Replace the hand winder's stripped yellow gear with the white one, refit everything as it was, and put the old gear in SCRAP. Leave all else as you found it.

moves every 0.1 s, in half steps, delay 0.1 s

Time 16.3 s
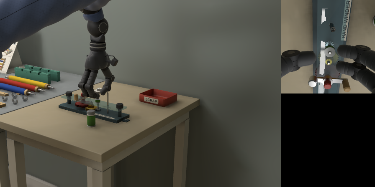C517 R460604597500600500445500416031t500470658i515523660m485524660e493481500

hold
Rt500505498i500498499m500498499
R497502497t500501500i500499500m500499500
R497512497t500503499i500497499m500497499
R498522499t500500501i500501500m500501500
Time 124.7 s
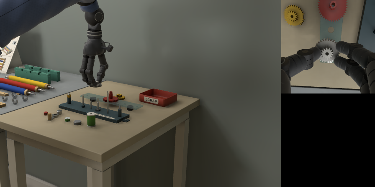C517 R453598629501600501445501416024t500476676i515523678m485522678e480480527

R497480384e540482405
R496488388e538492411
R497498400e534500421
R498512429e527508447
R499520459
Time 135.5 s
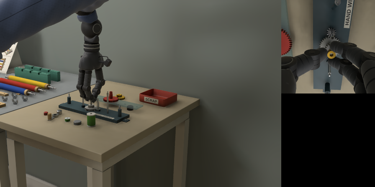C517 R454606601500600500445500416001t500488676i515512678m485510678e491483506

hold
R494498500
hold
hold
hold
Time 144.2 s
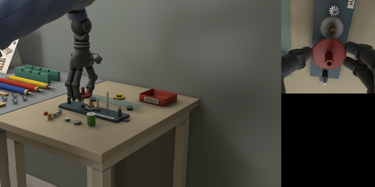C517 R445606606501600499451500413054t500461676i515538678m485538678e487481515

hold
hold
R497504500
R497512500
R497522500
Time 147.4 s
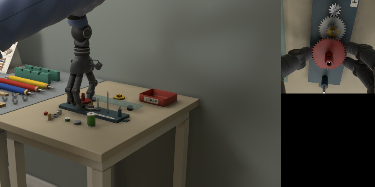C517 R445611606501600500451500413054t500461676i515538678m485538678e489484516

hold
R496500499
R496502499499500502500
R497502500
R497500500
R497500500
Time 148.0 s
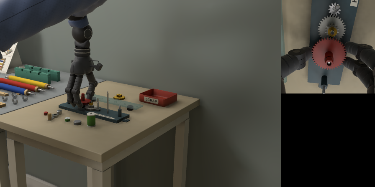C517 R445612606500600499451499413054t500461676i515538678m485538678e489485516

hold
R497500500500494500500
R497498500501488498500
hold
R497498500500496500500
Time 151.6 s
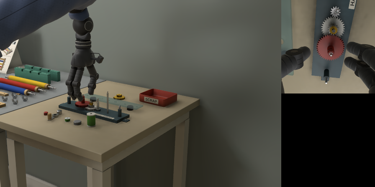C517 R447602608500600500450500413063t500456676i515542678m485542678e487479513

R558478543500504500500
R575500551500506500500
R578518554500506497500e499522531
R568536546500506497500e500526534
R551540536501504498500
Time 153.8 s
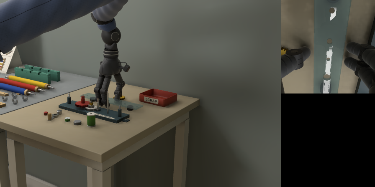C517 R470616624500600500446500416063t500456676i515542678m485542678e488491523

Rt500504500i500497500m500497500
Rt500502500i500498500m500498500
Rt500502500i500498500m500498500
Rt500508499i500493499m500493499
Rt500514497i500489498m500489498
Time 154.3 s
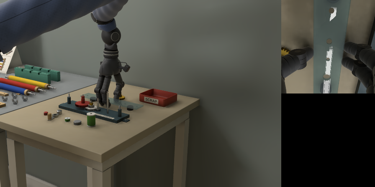C517 R470616624500600500446500416049t500464677i515535678m485535678e489491523

Rt500515496i500488497m500488497
hold
R497490497t500515496i500487497m500487497
R497478497
R489458488
R481440473e494464473
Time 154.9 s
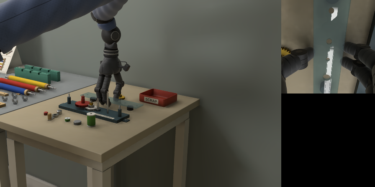C517 R470614623500600500446500416046t500465676i515534678m485534678e488489521

R470426455
R459420441
R455424432
R455434429
R459454441e504476453
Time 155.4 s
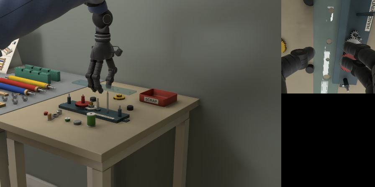C517 R461595609501600501446501416046t500465676i515534678m485534678e488477505

R465476451e502484467
R477496469497502503500
R488508484
R494512495
R496510499
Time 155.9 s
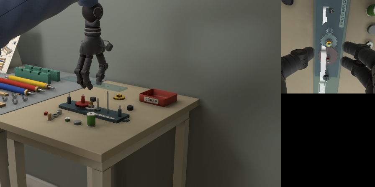C517 R455592600499600500446500416046t500465676i515534678m485534678e489476500

R497504500
hold
hold
R497502497
R495506496500500497500
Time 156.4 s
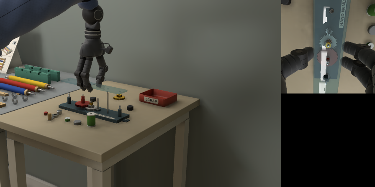C517 R455594599499600500446499416046t500465676i515534678m485534678e490476501

R495508496
R496508499
R494510500
R494508500
R498502499
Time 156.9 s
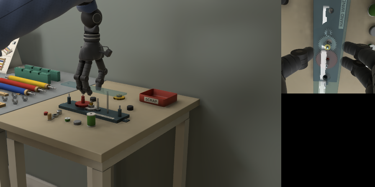C517 R455597599500600500446500416046t500465676i515534678m485534678e490478502

R503498497
R502498501
R498498506
R496500502
R494502498
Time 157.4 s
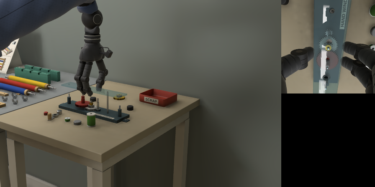C517 R455598599500600500445500416046t500465676i515534678m485534678e490478502

R497502497
hold
hold
hold
R496504499
R496514499
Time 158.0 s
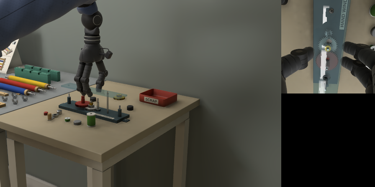C517 R455599599500600500446500416046t500465676i515534678m485534678e491479502

R497524500
R497530500e506516508
R497524500
R498516499
R497510500
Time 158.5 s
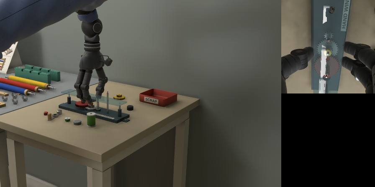C517 R455606599500600500446500416046t500465676i515534678m485534678e492482504

R497508500
R497504500
hold
hold
hold
R497502500
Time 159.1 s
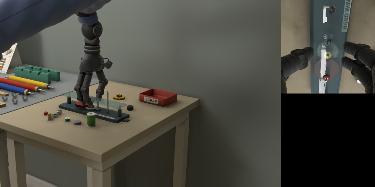C517 R455608599500600500446500416046t500465676i515534678m485534678e492483505

R497506500
R497510500
R497508500
R496504499
hold
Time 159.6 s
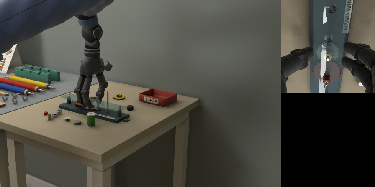C517 R455610599500600500446500416046t500465676i515534678m485534678e493485505

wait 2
Rt500508498i500494499m500494499
R497498500500498500500t500499500i500499500m500499500
Rt500498500i500501500m500501500
R498496499500500500500t500498500i500503500m500503500
R498486499t500497500i500504500m500504500
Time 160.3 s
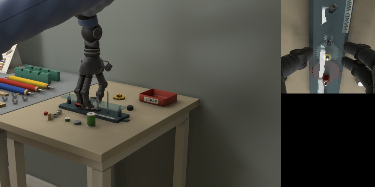C517 R455610599500600500446500416050t500462677i515535678m485535678e493485505

R497472500500502500500t500501500i500501500m500501500
R497460500t500492500i500508500m500508500
R494458498500508500500t500484500i500516500m500516500
R484462491498534499500t500483500i500517500m500517500e496484489
R474468488498562499500e498492493
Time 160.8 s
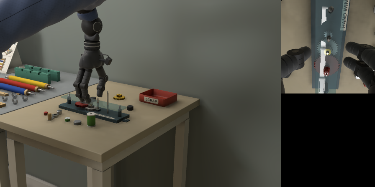C517 R454602599500600500441500419073t500451677i515547679m485547678e492481502

R466478487500578500500e503504497
R463488484500582500500e507510498
R462492483500584500500e508514499
R462494483499586502500e507514501
R462496483499586502500e506514502
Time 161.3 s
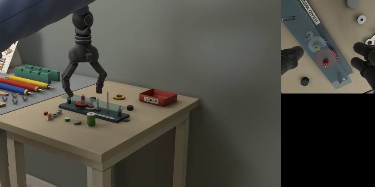C517 R445598595501600500402501480088t500444677i515555678m485555678e492482502

R463498481497586500500e507514504
R462500483500586500500e506516505
R462502483500586500500e506516505
R462504483499586502500e506516505
R463506484499586502500e506516508
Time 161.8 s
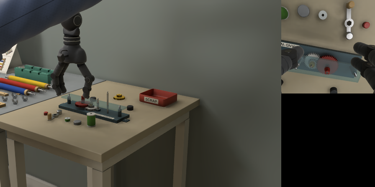C517 R436599590501600500418500557088t500444677i515555678m485555678e493484503

R463506484500584500500e506518508
R463508481500586500500e506518508
R463512481500586500500e505518510
R462514483499586502500e505520512
R463520484499582502500e504520514
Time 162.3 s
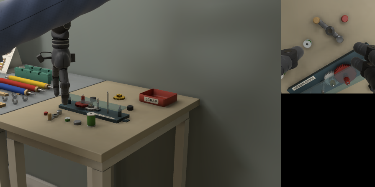C517 R427602586501600500483500599088t500444677i515555678m485555678e494488507

R469526487500570500500e494496513
R475530489500554500500e490490512
R484528494500532500500e499506510
R494526498e506518505
R498514499
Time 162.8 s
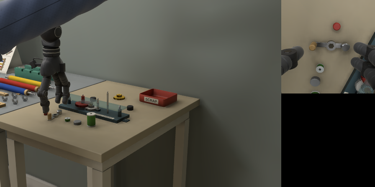C517 R421609583501600500532500595088t500444677i515555678m485555678e492488511

hold
hold
hold
R496504502500498500500
R496510502500496500500
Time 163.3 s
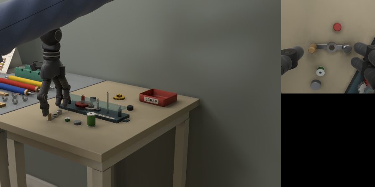C517 R421611583500600500531500595088t500444677i515555678m485555678e492489512

R497518500500496500500
R497522500500496500500
R497522500
R496516499
R497508497
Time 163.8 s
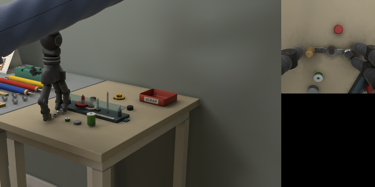C517 R421616583500600500529500596088t500444677i515555678m485555678e493493514

Rt500504500i500496500m500496500
Rt500511500i500488500m500488500
Rt500504500i500497500m500496500
R497500500497502500500t500510499i500491500m500491500
Rt500516498i500488499m500488499
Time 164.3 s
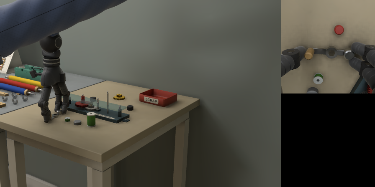C517 R421617583500600501529499596079t500449677i515551678m485551678e494493514

Rt500518498i500486499m500486499
R498500499500500500500t500518497i500484498m500483498
Rt500518497i500484498m500482498
R497500497
R496498499
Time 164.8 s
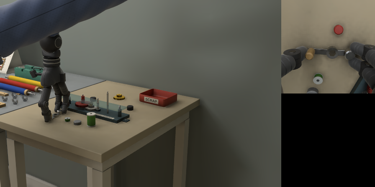C517 R421617583500600501529499596074t500452677i515548678m485550678e494493513

R497488500
R500476503
R511456512500504500500e496474480
R525442527500510500500
R543434542500514500500
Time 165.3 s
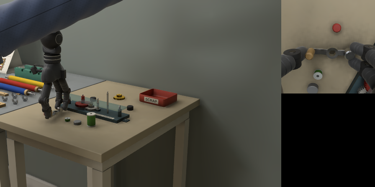C517 R423611585500600501531499595074t500452677i515548678m485550678e492488510

R557434557500518500500
R563442565500520500500e494480492
R563454565500520500500e482464500
R553472554501518498500e475460505
R540490540503514497500e483480507
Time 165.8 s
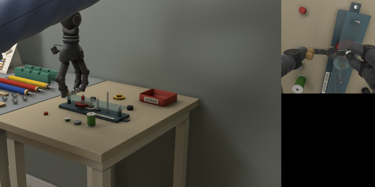C517 R439597600499600500547500588074t500452677i515548678m485550678e489479509

R522508524e496502510
R509516511501502498500
R502514501
R497510500
hold
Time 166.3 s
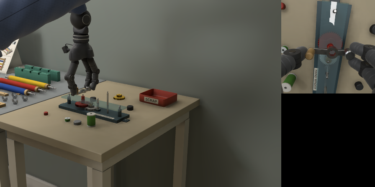C517 R444599605500600501551500586074t500452677i515548678m485550678e489480511

hold
hold
R498500499
R498504499502500501500
R502508494506500511500
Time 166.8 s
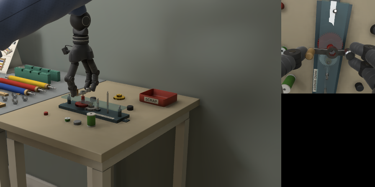C517 R444600605500600501551499586074t500452677i515548678m485550678e489481510

R505508491511500520500
R505506491510500516500
R498506496
R490504502
R488500505
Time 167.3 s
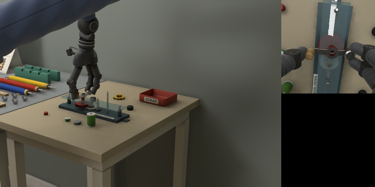C517 R444603604490599507551499586074t500452677i515548678m485550678e496488502

R490500505
R493498505
R493498502
R493498499498500499500
R493498502497500497500
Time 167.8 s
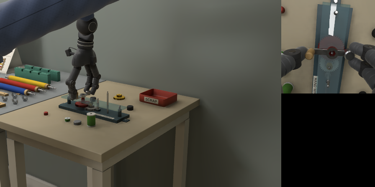C517 R444603604490599506551499586074t500452677i515547678m485550678e495488503

R495498503497500495500
R493498502497500492500
R493498499495498490500
R494500500495498490500e479484527
R496500502495500490500
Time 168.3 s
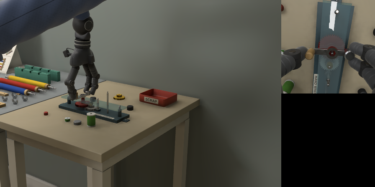C517 R443603604497600502551499586074t500452677i515547678m485550678e491484509

hold
hold
hold
R498502499
R498506499498500499500
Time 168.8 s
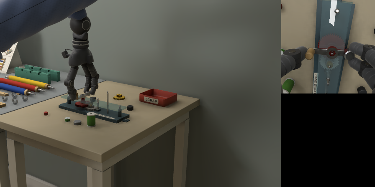C517 R443604604500600501551499586074t500452677i515547678m485550678e490483511

R498506499
R497500500
hold
hold
Rt500514498i500491499m500487499
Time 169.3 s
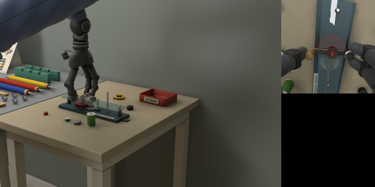C517 R443605604500600500551500586074t500452677i515547678m485550678e490484512

R497498500t500505500i500497500m500496500
Rt500499500i500501500m500501500
Rt500498500i500502500m500502500
R497492500t500497500i500503500m500503500
R497484500t500496500i500505500m500504500
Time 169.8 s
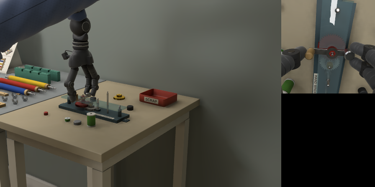C517 R443605604500600500551500586079t500449677i515549678m485553678e490483512

R497470500t500495500i500505500
R497462500
R497468500t500498500i500501500m500499500
R497478500m500498500
hold
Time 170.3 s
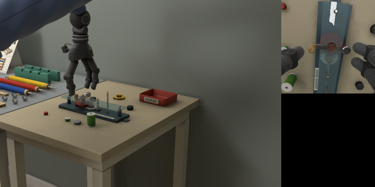C517 R443598604500600501551499586087t500445677i515553678m485555678e489480510

hold
R497498497
Re501496496
hold
hold
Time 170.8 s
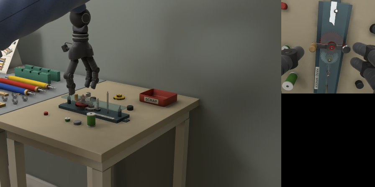C517 R443597604500600501551500586086t500445677i515553678m485554678e488479510

hold
Rt500495502i500505502m500505502
Rt500483503i500517503m500517503
Rt500472502i500527502m500526502
Rt500471498i500525499m500525499
Ri500520497m500520497
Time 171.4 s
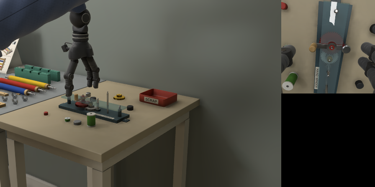C517 R443597604500600501551500586139t500417679i515579681m485579681e488479510

Rt500490497i500512497
hold
Rt500498500
R497496500500498500500t500505500i500495500m500496500
R497488503500488500500t500513500i500487500m500488500
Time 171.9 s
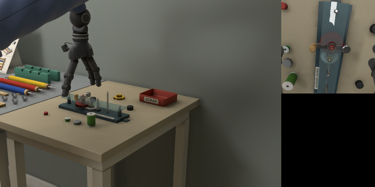C517 R443597604500600501551500586152t500409677i515589678m485589678e488479510

R499480507500472500500i500488500
R499480513500444500500t500510499i500489499m500490499
R500482518501418498500t500507500i500489500m500490500e481478510
R500486521501406498500t500507500i500488500m500489500e477472512
R502490523501404498500t500506500i500487500m500488500e478478516
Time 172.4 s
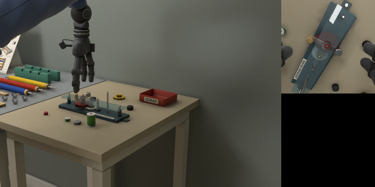C517 R444593608500600500496500600121t500426677i515569678m485570678e484474511

R503494521501404498500t500507500i500488500m500489500e481482516
R501498520500404500500t500507500i500488500m500489500e481482516
R501498520500404500500t500508500i500488500m500488500e477482517
R503498521501404498500t500509500i500488499m500488500e477482517
R503498521501404498500t500509500i500488493m500488497e477482517
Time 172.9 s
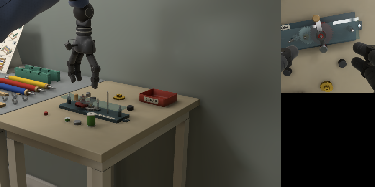C517 R446593614500600500419500559091t500437677i515550678m485552678e478468515

R500500521501404498500t500509500i500488488m500488491e477484520
R501502520501404498500t500509500i500487484m500488485e476484519
R500504521501404498500t500509500i500489489m500488485e463470521
R502504523501404498500t500511493i500490494m500489491e459468523
R500504521501404498500t500512488i500498498m500491496e463476524
